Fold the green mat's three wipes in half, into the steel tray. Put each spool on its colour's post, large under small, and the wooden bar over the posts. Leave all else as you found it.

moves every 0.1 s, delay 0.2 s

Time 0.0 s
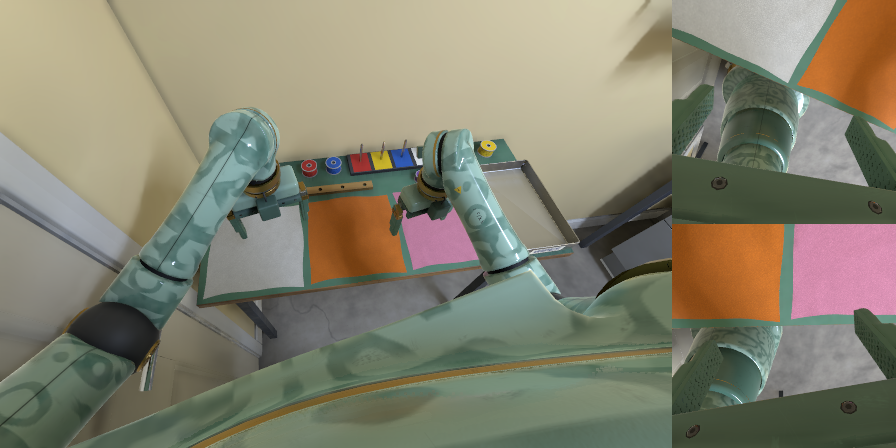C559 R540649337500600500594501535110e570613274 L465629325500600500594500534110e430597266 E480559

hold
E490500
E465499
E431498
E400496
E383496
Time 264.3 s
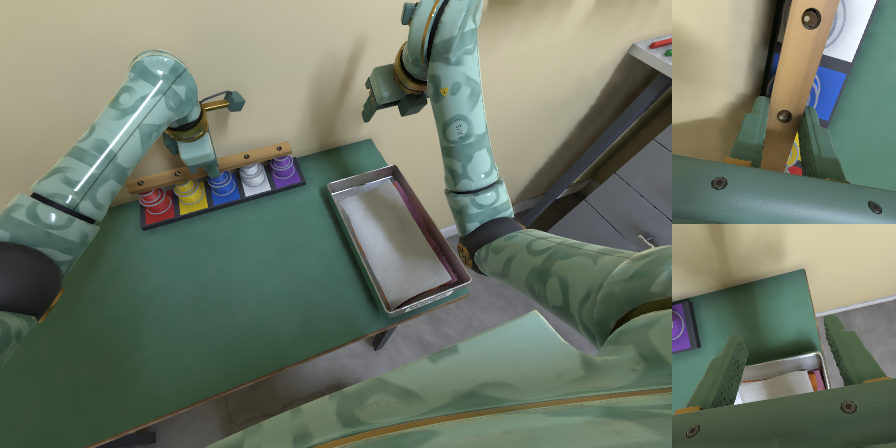C558 R517595371483586547594500535065e552600302 L432616356491597523534525409025e413574276 E480557

hold
hold
hold
L499499499
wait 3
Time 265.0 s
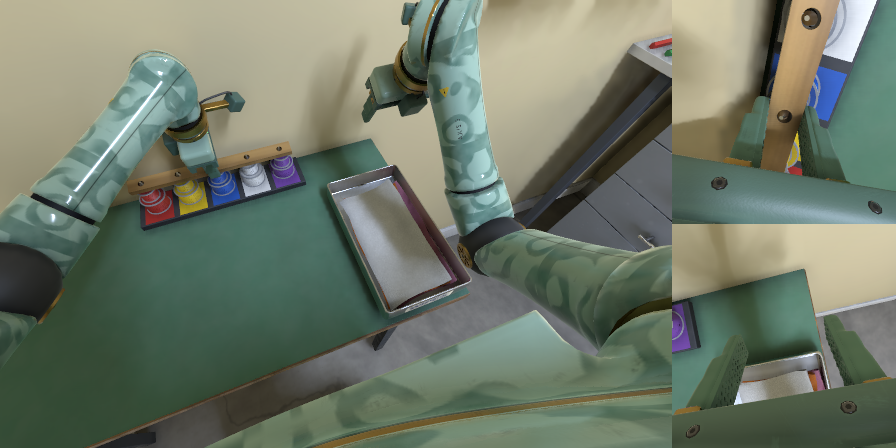C558 R517595371483587547594500535065e552600302 L432616355491597523534525409025e413574275 E480557

L500499499501500500515
hold
hold
L500500500
hold
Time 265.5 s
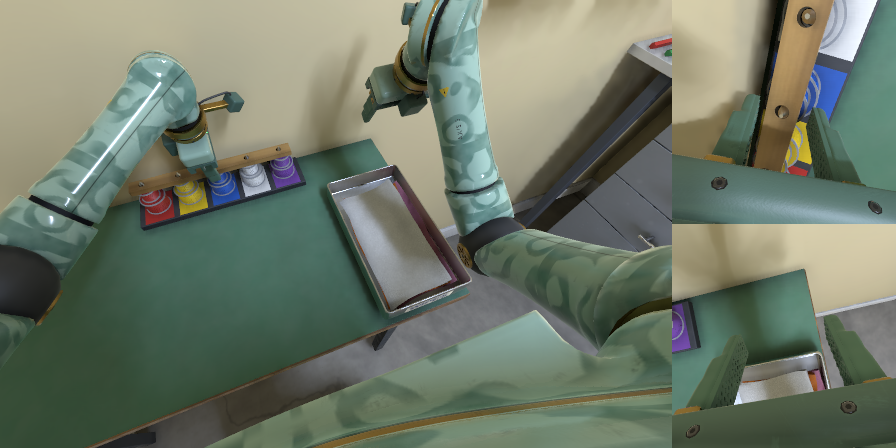C558 R517595371483587547594500535065e552600302 L432616355491597524534525410040e412574275 E480557

hold
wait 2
L501498499
L501495498
L501491497
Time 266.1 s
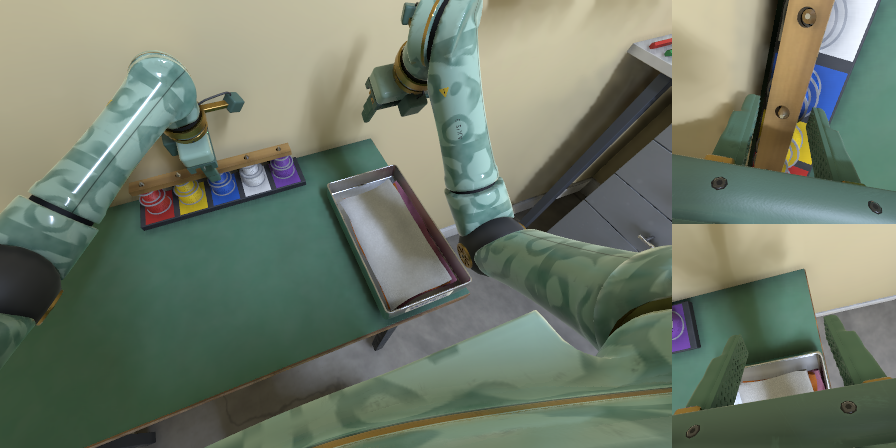C558 R517595371483587547594500535065e552600302 L432616355491597524534525409040e412574275 E480557

L501487497
L501483496
L501480494
L501480491500499500503
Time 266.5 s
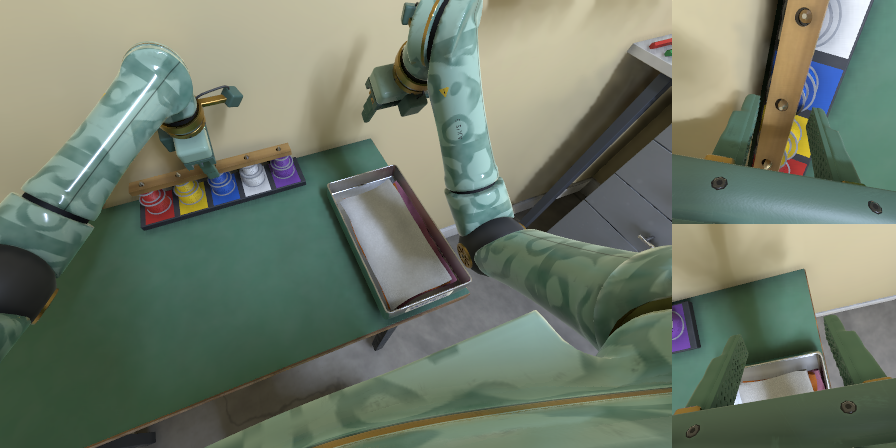C558 R517595371483587547594500535065e552600302 L433612354492597524534525409040e412574275 E480557

L500481488501497500500
L498483484503495499505
L496485480504493499500
L494488479503492498504
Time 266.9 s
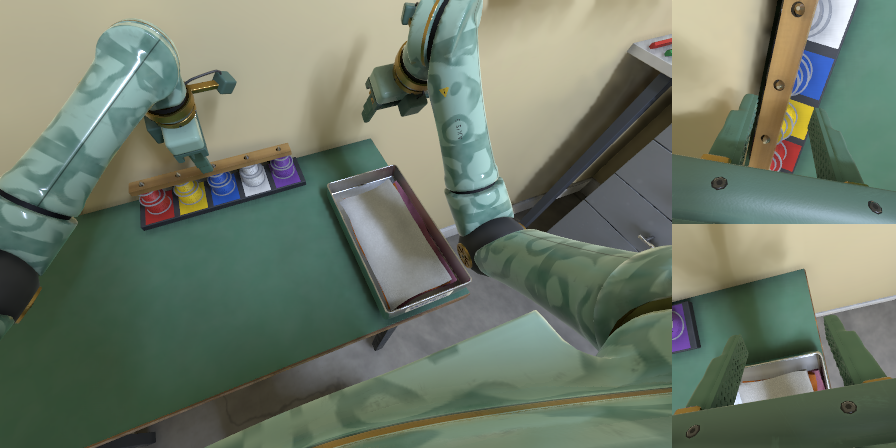C558 R517595371483587547594500535065e552600302 L432603350491596526537528411047e407572274 E480557

L493491479503490497500
L491494479502489494505
L489497479502487491500
L487499479502486489504
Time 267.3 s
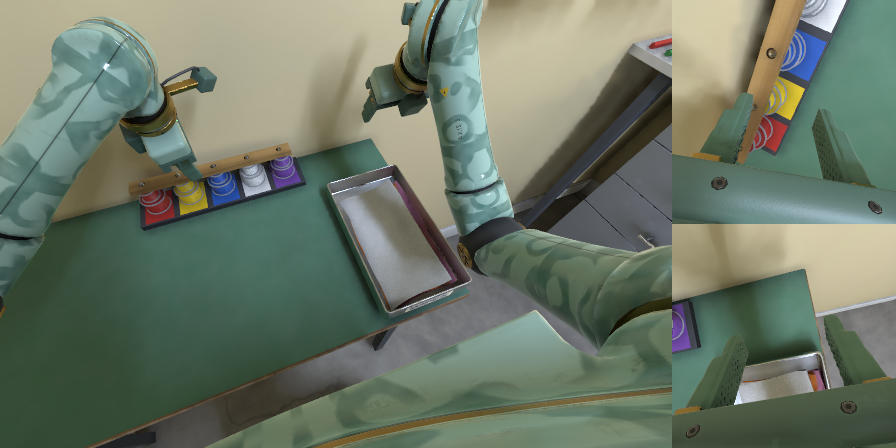C558 R517595371483587547594500535065e552600302 L430599341492595530550530419056e398574268 E480557

L487499479501486489500
L487499479501486489505
L487499480501485489500
L487500480502486489504
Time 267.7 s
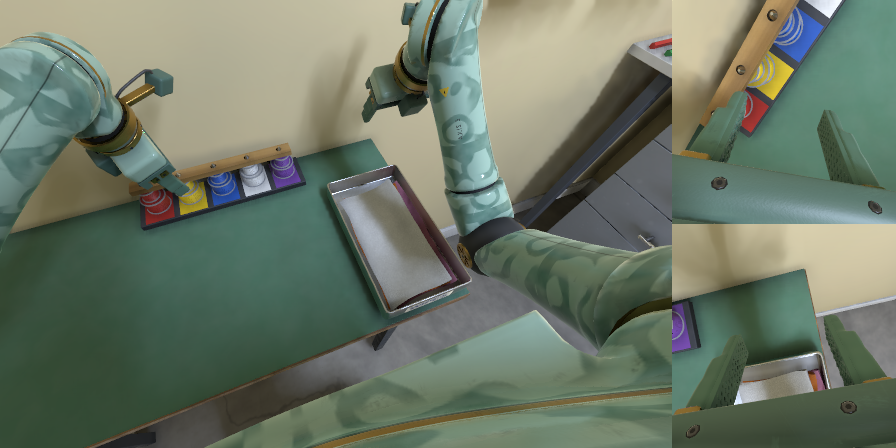C558 R517595371483587547594500535065e552600302 L424598332500595532570523432065e390576259 E480557

L487499480502486489500
L486499480501486489504e486507473
L487499481501487490500
L489499483501488491503
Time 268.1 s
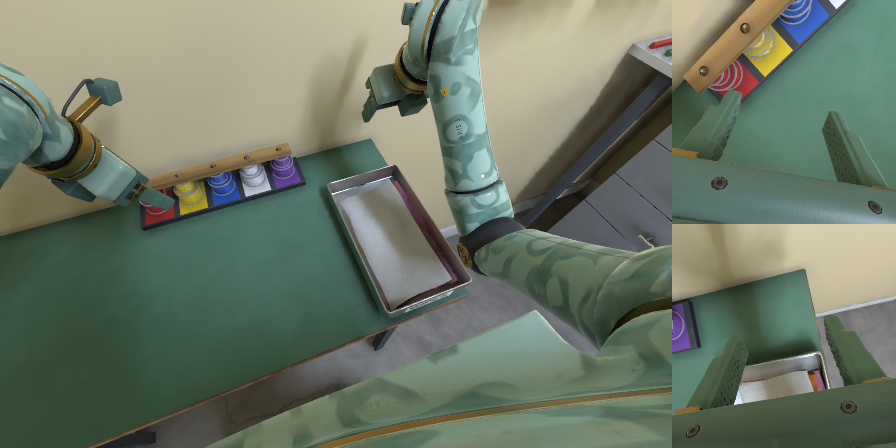C558 R517595371483586547594500535065e552600302 L419598325507593535584514447073e384578251 E480557

L490499486501490492500
L492499489501492494500
L494500491501494496500
L497499494501496497500
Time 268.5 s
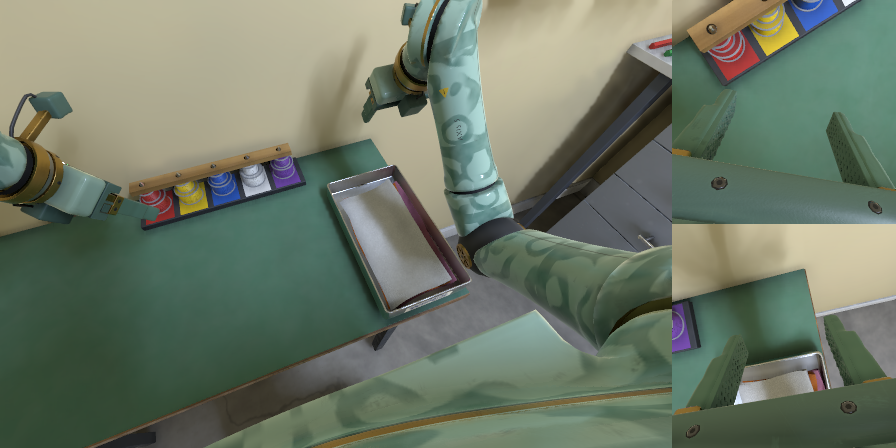C557 R517596371483587547594500535065e552600302 L414598318513591539593503463076e378580239 E480557

hold
hold
L500500500
hold
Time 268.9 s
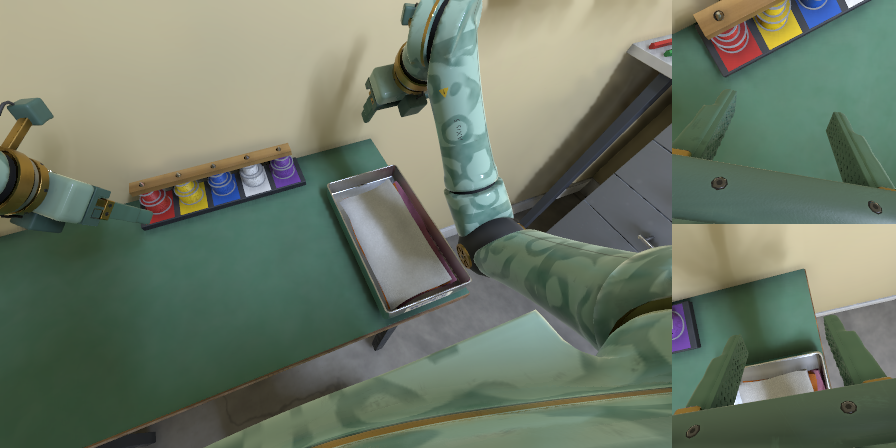C557 R517595371483586547594500535065e552600302 L414598317514590540594500466076e377580236 E480557

hold
hold
hold
hold
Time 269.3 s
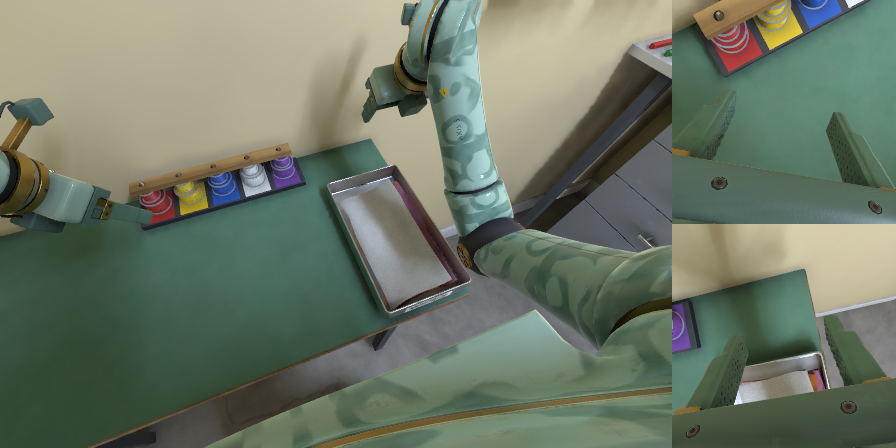C558 R517595371483586547594500535065e552600302 L413598317514590540594501466076e377580236 E480557

hold
hold
hold
hold
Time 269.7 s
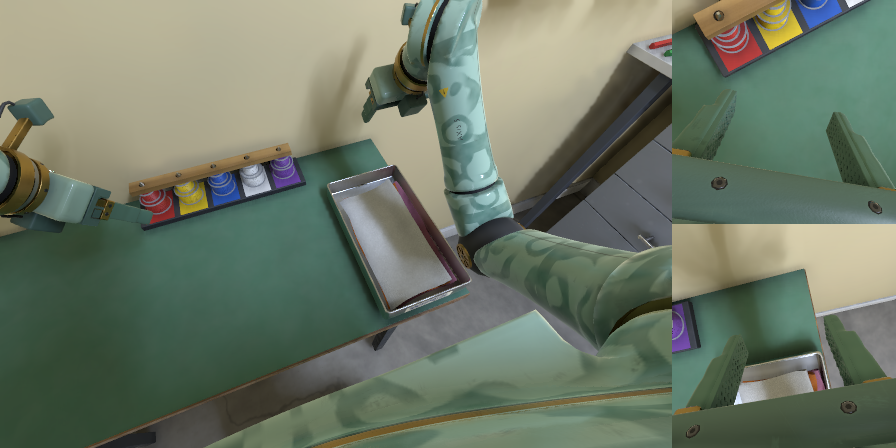C558 R517596371483586547594500535065e552600302 L413598317514590540594501466076e377580236 E480557

done
